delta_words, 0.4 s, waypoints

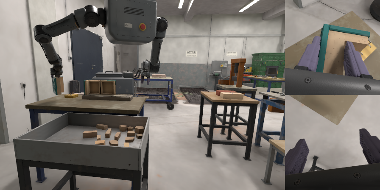R 32 194 1763, -4 100 1, -59 -3 81, 94. L -831 121 1535, -50 55 67, 80 1 59, 44. Base. Camera 1141, 0 18 98, 100 -1 0

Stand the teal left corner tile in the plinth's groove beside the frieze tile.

R left 1 away 1 L left 3 up 4 away 1 tipaway 0 close 10 B500500500
